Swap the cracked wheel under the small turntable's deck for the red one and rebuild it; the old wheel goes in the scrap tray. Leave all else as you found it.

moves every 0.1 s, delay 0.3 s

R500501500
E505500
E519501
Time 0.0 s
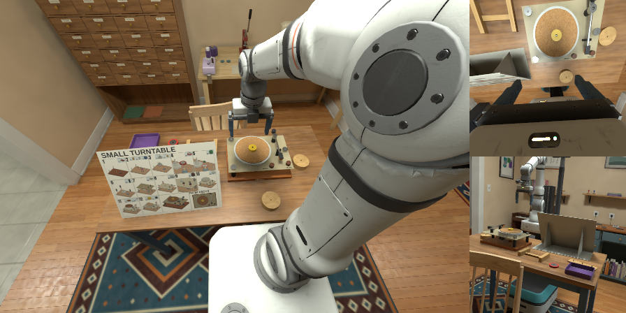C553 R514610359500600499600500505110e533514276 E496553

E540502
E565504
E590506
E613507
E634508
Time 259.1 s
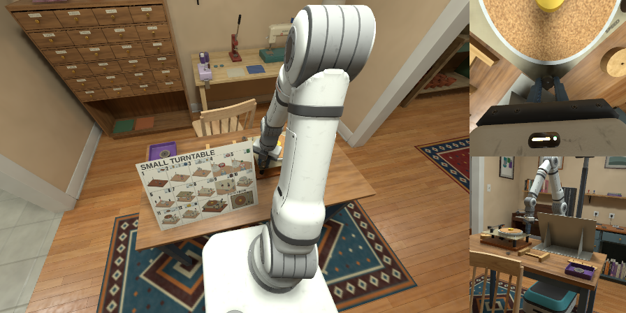C551 R535663368500600500587500451024e532526320 E489551

R500501499500495500500
R500501499500475500500
R500501500499453500500
R501502500499441500500
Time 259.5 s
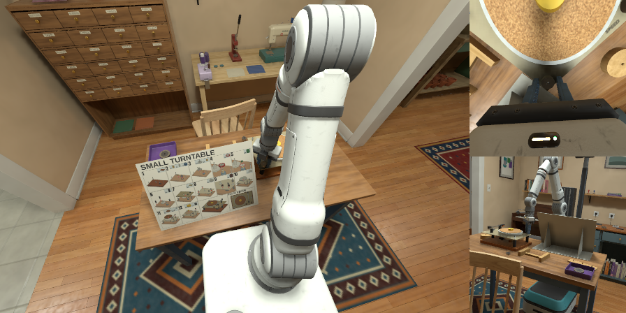C551 R535663368500600500587500451035e532526320 E489551

R501502500500438500500
R500501500500437500500
R500500500500437499500
R500501500500438499500
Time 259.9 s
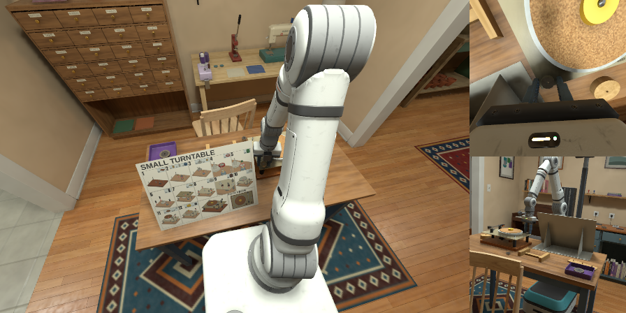C551 R535664368500600500599500516035e533526320 E489551

R500501500500438500500
R500501500500438500500
R500501500500438500500
R500501500500438500500
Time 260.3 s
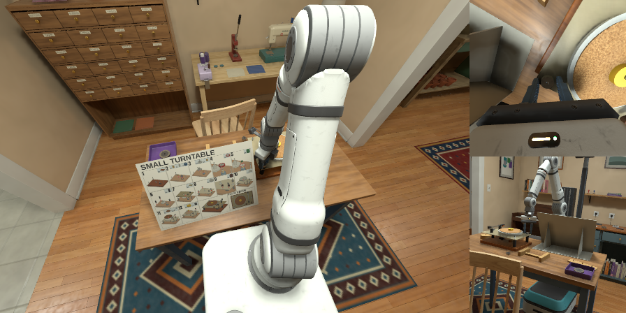C551 R535664368500600500549500587035e533526320 E489551

R500501500500438500500
R500501500501438500500
R500501500501442500482
R500501500500463499500
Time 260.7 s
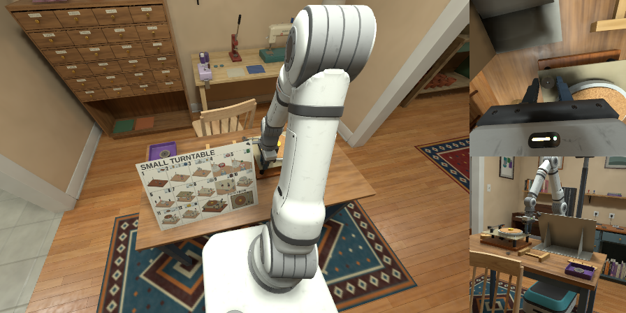C551 R535664368500600500462500593035e533526320 E489551

R500501500500485499500
hold
hold
hold
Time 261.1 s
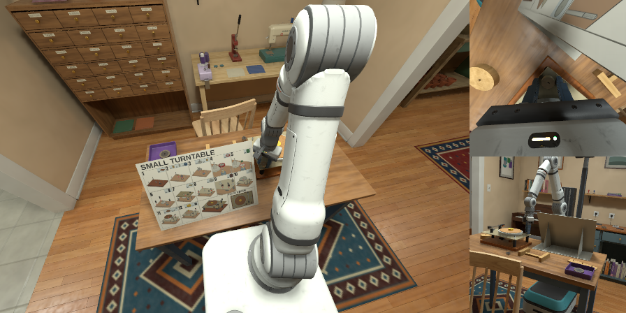C551 R535664368500600500413500549026e532526320 E489551

R500501499500505500500
R500501499500525501490
R500501499500548501500
R500501499500560501500
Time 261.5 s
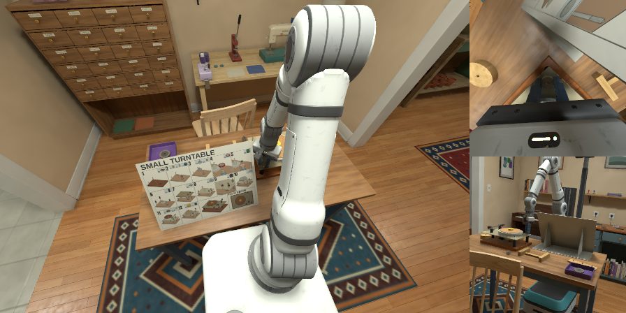C551 R535664368500600500414500551024e532526320 E489551

R500501499500562501500
R500501500500562501500
R500501500500562501500
R500501500501562501500
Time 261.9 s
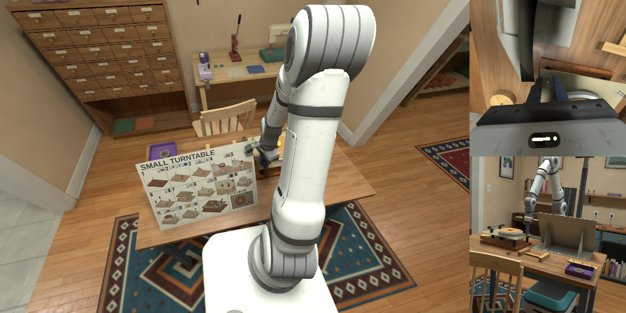C551 R535664368500600500463500593024e532526320 E489551

R500501500501562501500
R500501500500563500500
R500501500500563500500
R500501500500562500500
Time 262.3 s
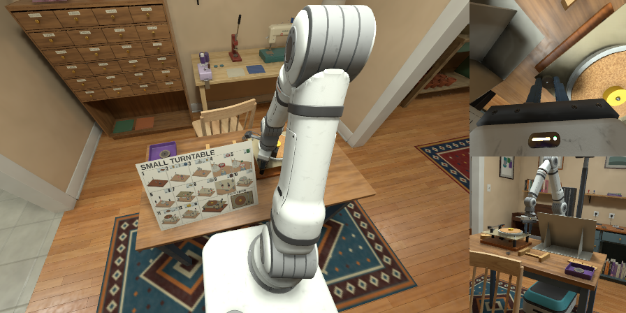C551 R535664368500600500559500581024e533526320 E489551

R500501500500562501500
R500501500500562501500
R500501500500558501500
R500501500500537500500
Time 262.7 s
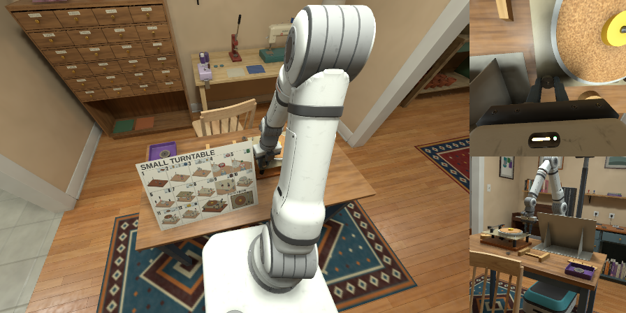C551 R535664368500600500600500504024e533526320 E489551

R501501500501515500500
hold
hold
R501501500500499500511
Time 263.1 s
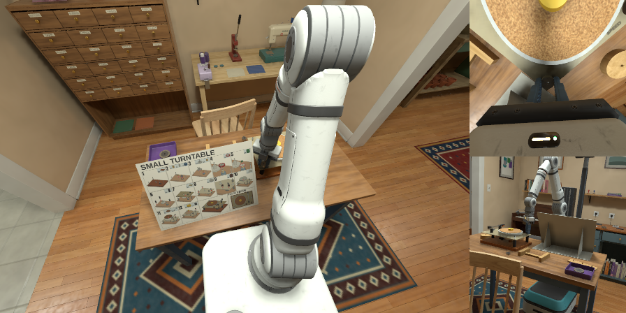C551 R535664368500600500587500451024e532526320 E489551

hold
hold
R500501500
R499501500500496500500
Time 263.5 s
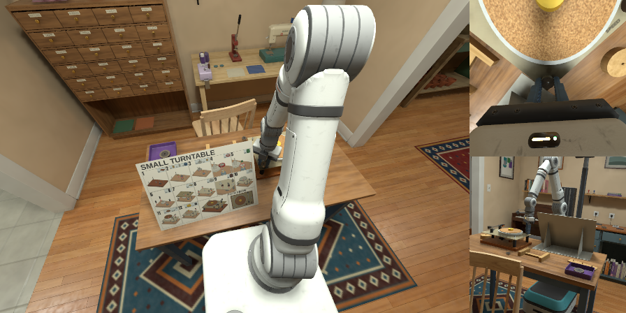C551 R535664368500600500587500451028e533526320 E489551

R500501500500475500500
R500501500500453500500
R500501500500441500500
R500501500500438500500
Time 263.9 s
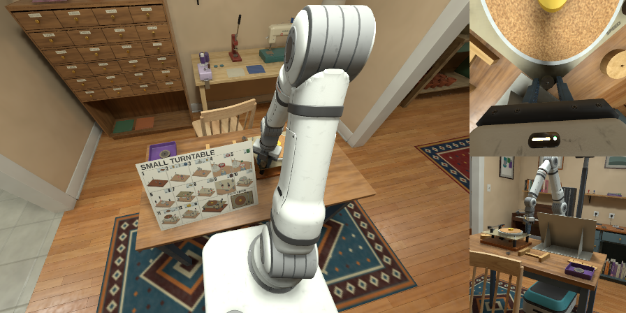C551 R535664368500600500593500464035e533526320 E489551

R500501500500437499500
R500501500500438499500
R500501499500438500500
R500501500500438500500
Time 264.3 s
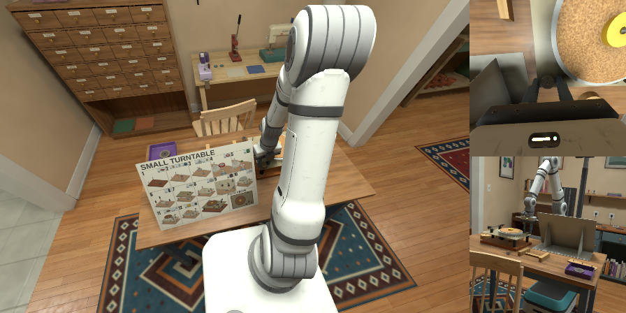C551 R535664368500600500588500548035e533526320 E489551

R500501500500438499500
R500501500500438499500
R500501500500438500500
R500501500500438500500
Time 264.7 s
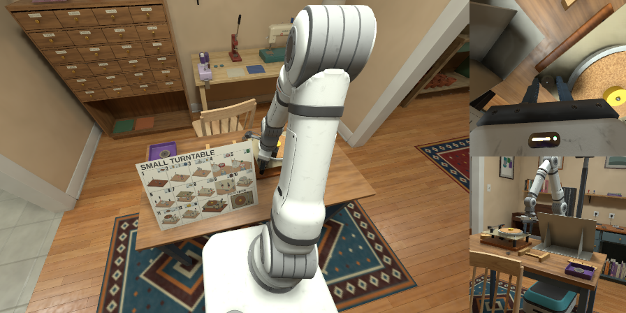C551 R535664368500600500528500596035e533526320 E489551

R500501500500438500500
R500501500500442499482
R501501500500463500500
R500501500500485500500
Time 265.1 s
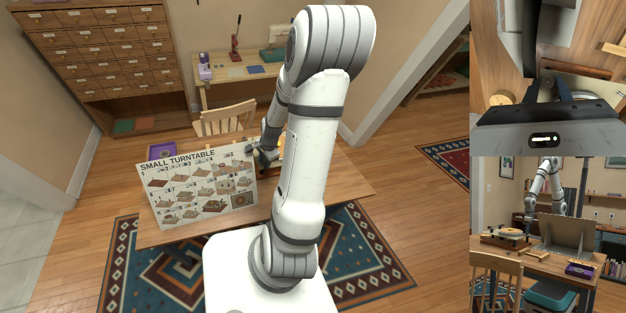C551 R535664368500600500434500575035e533526320 E489551

hold
R500501499500504500500
R500501499500526500500
R500501499500548500490
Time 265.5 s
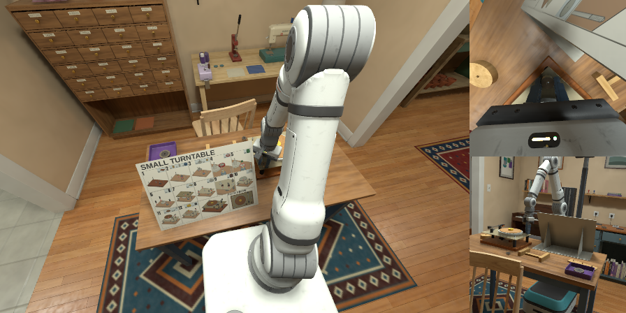C551 R535664368500600500413500549024e533526320 E489551

R500501499500560500500
R500501499500562500500
R500501500500562501500
R500501500501562501500
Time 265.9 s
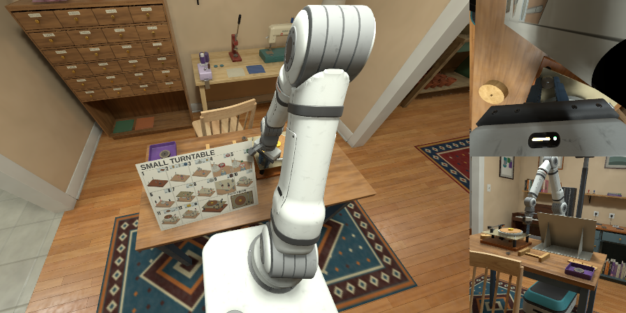C551 R535664368500600500453500588024e533526320 E489551

R500501500501562500500
R500501500500562500500
R500501500500562500500
R500501500501562500500
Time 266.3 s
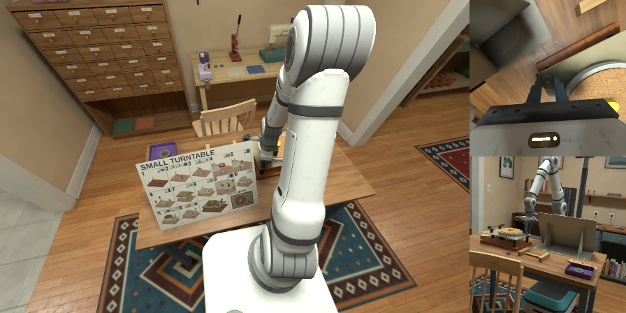C551 R535664368500600500539500592024e533526320 E489551

R500501500501562500500
R500501500500562501500
R500501500500562501500
R500501500501558501500
